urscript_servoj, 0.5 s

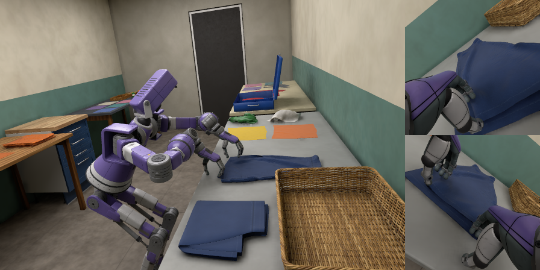R joints 116 43 -79 129 -129 94 -99, 490 -88 18, -4 0 -100, 100 0 -4, 45, tips 15 17 124, 21 77 126, 4 77 125, -12 78 122. L joints 112 35 -70 113 46 -92 68, 573 73 46, 4 0 -100, -100 2 -4, 45, tips 15 -17 124, 21 -76 125, 4 -77 125, -13 -77 121. Torso joints 255. Base. Camera 769 -1378 608, -23 93 -28, 97 20 -12
servoj([2.0171, 0.7484, -1.3799, 2.2541, -2.2539, 1.6365, -1.7197]) # right
rq_move(136) # right
set_thumb([0.015, 0.017, 0.124]) # right
set_index([0.021, 0.077, 0.126]) # right
set_middle([0.004, 0.077, 0.125]) # right
set_ring([-0.012, 0.078, 0.122]) # right
servoj([1.9527, 0.6167, -1.2139, 1.9721, 0.8001, -1.6019, 1.1810]) # left
rq_move(136) # left
set_thumb([0.015, -0.017, 0.124]) # left
set_index([0.021, -0.076, 0.125]) # left
set_middle([0.004, -0.077, 0.125]) # left
set_ring([-0.013, -0.077, 0.121]) # left
set_torso([0.255])
set_base([0.000, 0.000, 0.0000])

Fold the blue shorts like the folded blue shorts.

servoj([2.0161, 0.7486, -1.3802, 2.2530, -2.2534, 1.6351, -1.7204]) # right
rq_move(135) # right
set_index([0.021, 0.077, 0.125]) # right
set_middle([0.004, 0.077, 0.126]) # right
set_ring([-0.012, 0.077, 0.122]) # right
servoj([1.9113, 0.6107, -1.2367, 1.9897, 0.7480, -1.5988, 1.2199]) # left
set_thumb([0.015, -0.016, 0.125]) # left
